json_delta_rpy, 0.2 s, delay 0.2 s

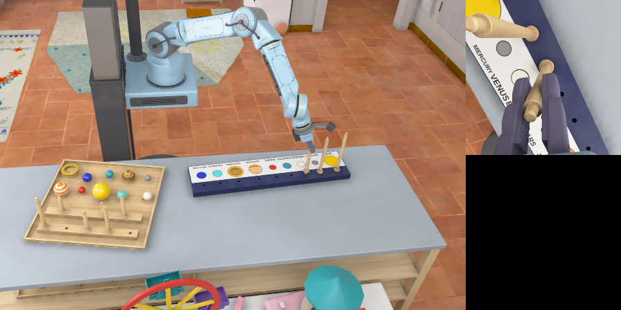R 550 -487 153, 41 -9 -91, -20 -98 1, 11. Camera 27 -1695 1199, 15 75 -65, 99 -15 5

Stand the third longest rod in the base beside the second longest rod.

{"arm": {"position": {"x": 0.0, "y": -0.1, "z": -5.4}, "grip": 0.00}}
